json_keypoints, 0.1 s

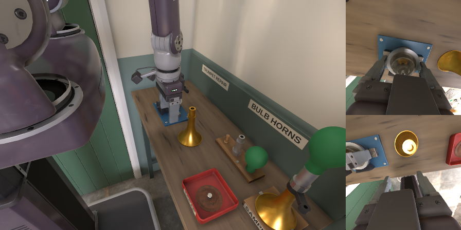R 320 1 131, 0 1 -100, 1 -100 -1, 72. L 392 154 66, 1 0 -100, -1 -100 0, 87. Base. Camera 168 -416 474, 29 72 -63, 93 -37 0
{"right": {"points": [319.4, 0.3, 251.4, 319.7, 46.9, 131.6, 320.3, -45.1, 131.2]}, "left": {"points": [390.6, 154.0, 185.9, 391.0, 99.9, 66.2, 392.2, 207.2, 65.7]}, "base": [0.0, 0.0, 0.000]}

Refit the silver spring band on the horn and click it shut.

{"right": {"points": [319.3, 0.3, 251.0, 319.6, 46.8, 131.2, 320.2, -45.1, 130.8]}, "left": {"points": [390.7, 154.4, 187.0, 390.9, 96.7, 67.4, 392.2, 210.7, 66.7]}}
